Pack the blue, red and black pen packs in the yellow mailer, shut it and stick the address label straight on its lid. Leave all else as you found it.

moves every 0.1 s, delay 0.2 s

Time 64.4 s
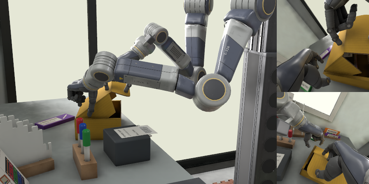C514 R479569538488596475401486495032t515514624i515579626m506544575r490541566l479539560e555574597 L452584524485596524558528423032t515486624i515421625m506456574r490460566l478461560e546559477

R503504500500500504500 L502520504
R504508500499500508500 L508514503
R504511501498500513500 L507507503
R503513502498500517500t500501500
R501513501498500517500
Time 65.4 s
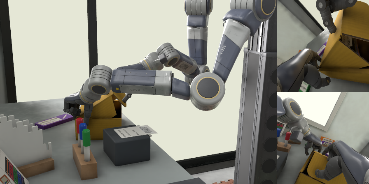C514 R478575538460587472410458496034t515513625i515579626m506544575r490541566l479539560e562575614 L448595526481597516555525420033t515486624i514420625m506456574r490460566l478461560e545560480

R487508500501501491500t500503499i500498499 Li502503500
R489509501501501492500t500510500i500493499m500501501r500500499l500500499 Li503505500
R493506501i501493499m500500499r500500497l500500498
Rm500500497r500500498l501500497 Li503506500
R500502501500500500500i500497500m500500497r500500498 Li503506500
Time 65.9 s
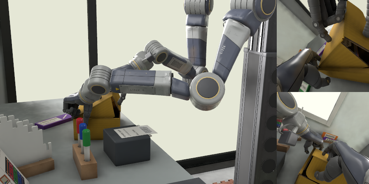C514 R472578537473593474404471496037t515508624i515577625m506544574r490541565l478539560e559575606 L448595525480597516556525421034t515486624i513417625m506456574r490460566l478461560e545559480

R500502501t501510499m500500497r500500498l501500498 Li502506500
Rr500500498l500501498
Rm500500497r500501497
Ri500499500l500500498 Li502505500
Rt501506500i500501501m500501498r500501498l500500498
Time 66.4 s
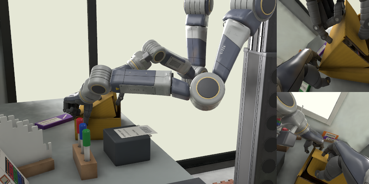C514 R472579537474593474404472495032t515511624i515573625m506543569r490541562l479540556e558575605 L448595526480597516556525421033t515486624i515420625m506456574r490460566l478461560e545560480

Rt501505500i500502501l500500499 Li502505501
R501504501500500501500t501503500i500503500m500500501r500500501l500500501
R502506501499500505500m500499503r500499502
R504508501498500509500t501503500i500502500r500499503l501500502
R507512502498500511500t500503500m500500503r500499503
R508512501499500509500l500500502 Li501505499
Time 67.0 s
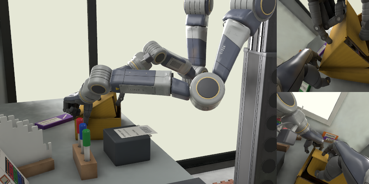C514 R472579537471592473405469495034t515510624i515576625m506544568r490542560l478540555e559575607 L448595526480597516556525421032t515486624i516421626m506456574r490460566l478461560e545560480

R507509501500500502500i500502500m500500503r500500502
R505505500501501494500t500501500i500506500m500500503r500500502l500499503
R504502500502501488500t499500500i500507500m500500503r500500502 Li500502499
R505502500502500485500t500501500r500500503 Li500501500
R507505500502500485500t500501500r500500503
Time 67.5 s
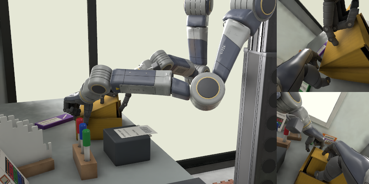C514 R475583538465590473407463496038t515509624i515580625m506543572r490541563l478540558e562575613 L448595526480597516555525420031t515486624i516423625m506456574r490460566l478461560e545560480

R508509501501500487500t500498500i499502500r500499502 L501501500i500499500
R508514501501500490500 Li500498500
R507516500500500493500 Li499497500
R505516500500500495500
R502513501500500496500
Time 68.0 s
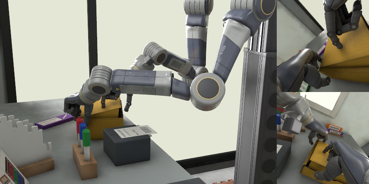C514 R479586538488596475401486495043t515508624i515589625m506544574r490540567l479539559e559575606 L448595526481597517555525420031t515485624i516423625m506456574r490460566l478461560e545560480

R501507501
Ri501497501
hold
Ri501496501
R502500500t500507500i500492500 L498497499
R504493500t500511500i500490500 L496488497
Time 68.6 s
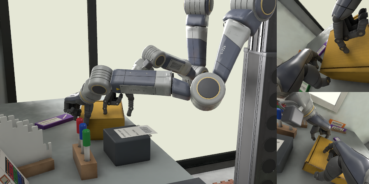C514 R480590538492597475401491495044t515507624i515589626m506544574r490540567l479539559e559575607 L448595526481597516555525420032t515485624i515421625m506456574r490460566l478461560e545560480

R508487497500500502500t500511500i500490500 L498476493501498499500
R514486492500498506500t500509500i500489500 L506465487503493498500
R521491486501497510500t500509500i500488500 L515459484505490497500
R526495480502496514500t500508500i500488500 L521457482506488497500
R530498476502495516500t500508500i500493500 L523457482507487496500
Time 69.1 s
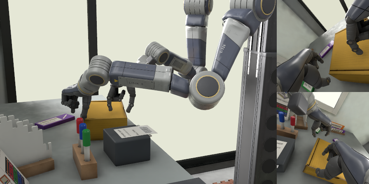C514 R482587537491596475401489495028t515517624i515578626m506544574r490540567l479539559e560575607 L447588524481597517557525422032t515485624i515421625m506456574r490460566l478461560e545558477

R531499474501495517500t500503500i500496500 L523458482507488496500e511498487
R531501474501495517500i500497500 L523458482507488496500
R531501475501495516500t501504499i501493498r500500499 L524457481507488496500
R531501475501495516500t500502500i500499500 L524458482507488495500
R531501475501495517500 L523459483506488495500
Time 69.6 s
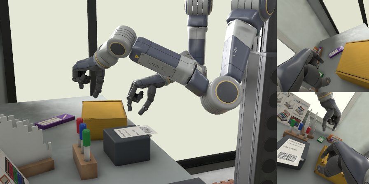C514 R497584523464590477410460485012t515527625i515565626m506544574r490540567l479539559e560575612 L460561513482595525576530443032t515485624i515421625m506456574r490460566l478461560e554560472

R530502476502495517500i499503500 L520464485505490497500
R528503478502495516500 L515474489503495498500
R523504480501496513500 L509484494
R515505485500497508500 L504494499
R509505490500498504500 L502500501500500500500
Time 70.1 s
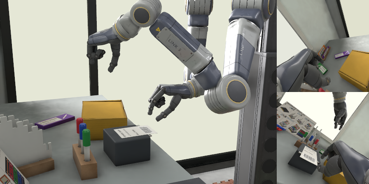C514 R513584510440576475428435475009t515529625i515563625m506544574r490540566l479539559e559575608 L471541504483593532587529461032t515485624i515421625m506456574r490460566l478461560e555558468

hold
hold
hold
L500501501
hold
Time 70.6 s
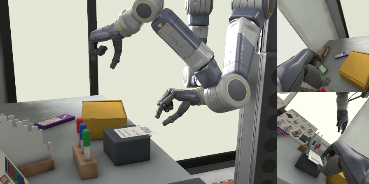C514 R517585505435571473434429473010t515529625i515564625m506544574r490540566l479539559e559575604 L472539503483593532588529461032t515485624i515421625m506456574r490460566l478461560e555557467

hold
R500501502
hold
hold
hold
R495509498
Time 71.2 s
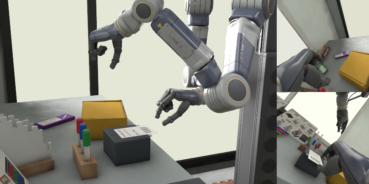C514 R516585505435571473434430473010t515529625i515564625m506544574r490540566l479539559e559575605 L472539503483593532588529461032t515485624i515421625m506456574r490460566l478461560e555557467

R489516496
R486517495
R487514495
R487508495
R489503495t500505500i500498501
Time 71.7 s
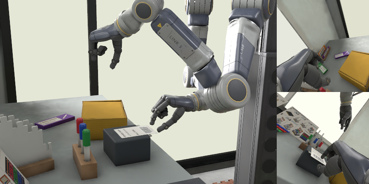C514 R512591503435571474434430473010t515529625i515564625m506544574r490540566l479539559e558575604 L472539503483593532588529461032t515485624i515421625m506456574r490460566l478461560e555557467

R494500497t500506500i500497501
R498500500t500506500i500496500
R499499501t500505500i501493500
R499497501t500505500i501494500
R499496500t500505500i501494500
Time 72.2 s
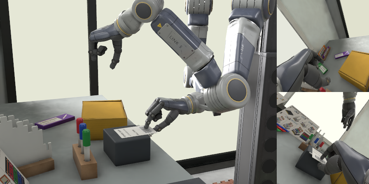C514 R507592501435571473434430473002t515535625i515560626m506544574r490540566l479539559e558575602 L472539503483593532588529461032t515485624i515421625m506456574r490460566l478461560e555557467

R499495500t500505499i501493499
R499494500t500502499i500497499
R499495500t501505498i501493498m500500499r500500499l500500499
R500497500t500505498i501494498m500500497r500500497l501500497
hold
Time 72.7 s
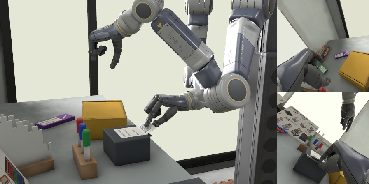C514 R507589501435571473434430473000t515539624i516554626m506544574r490540566l479539559e558575601 L472539503483593532588529461032t515485624i515421625m506456574r490460566l478461560e555557467

Rt500505498m500500497r500500497
Rm500500497r500500497l500501498
Rt500505499m500500497
Rm500500497r500501498l500501498
Rm500500497
